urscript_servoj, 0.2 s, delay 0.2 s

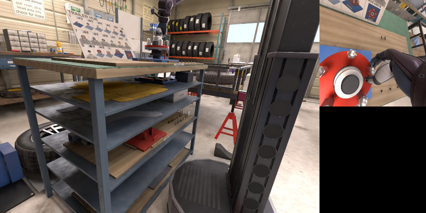R joints 75 48 -116 99 55 -62 118, 442 -223 978, -24 29 -93, 59 -72 -37, 32, tips 12 17 105, 20 61 105, 6 61 106, -8 34 55, -18 33 49. Torso joints 895. Base. Camera 126 707 891, 29 -91 -30, -95 -32 5
servoj([1.3011, 0.8437, -2.0172, 1.7234, 0.9606, -1.0838, 2.0540])
rq_move(155)
set_thumb([0.012, 0.017, 0.105])
set_index([0.020, 0.061, 0.105])
set_middle([0.006, 0.061, 0.106])
set_ring([-0.008, 0.034, 0.055])
set_little([-0.018, 0.033, 0.049])
set_torso([0.895])
set_base([0.000, 0.000, 0.0000])

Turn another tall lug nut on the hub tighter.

servoj([1.3913, 0.8594, -2.1524, 1.7063, 0.9908, -0.7579, 1.1622])
set_thumb([0.013, 0.017, 0.105])
set_index([0.020, 0.060, 0.105])
set_ring([-0.008, 0.034, 0.054])
